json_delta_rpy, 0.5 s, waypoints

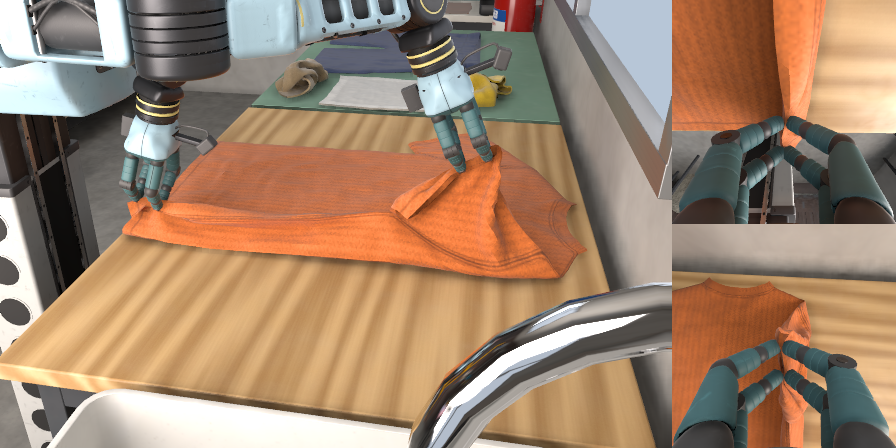R 637 -99 995, 42 1 -91, 2 -100 0, 0, tips 19 -10 129, 19 6 127, -19 8 128, -19 -9 129. L 161 -91 901, -24 1 -97, -4 -100 0, 0, tips 18 9 129, 19 -7 128, -19 -6 128, -19 6 128. Base. Camera 585 -943 1335, -14 87 -47, 99 15 -1

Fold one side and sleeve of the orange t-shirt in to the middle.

{"right": {"position": {"x": 2.3, "y": 55.8, "z": -7.8}, "rotation": {"roll": 0.1, "pitch": -0.3, "yaw": 10.2}, "thumb": {"thumb_x": -0.2, "thumb_y": 21.0, "thumb_z": -12.0}, "index": {"index_x": 0.0, "index_y": -27.2, "index_z": -18.5}, "middle": {"middle_x": 0.0, "middle_y": -29.6, "middle_z": -20.2}, "ring": {"ring_x": 0.0, "ring_y": 30.6, "ring_z": -20.9}}, "left": {"position": {"x": 1.1, "y": 18.0, "z": -0.4}, "rotation": {"roll": 0.1, "pitch": 0.0, "yaw": 0.0}, "thumb": {"thumb_x": 0.0, "thumb_y": -8.2, "thumb_z": -3.5}, "index": {"index_x": 0.0, "index_y": 11.4, "index_z": -5.5}, "middle": {"middle_x": 0.0, "middle_y": 10.9, "middle_z": -5.4}, "ring": {"ring_x": 0.0, "ring_y": -10.9, "ring_z": -5.4}}}
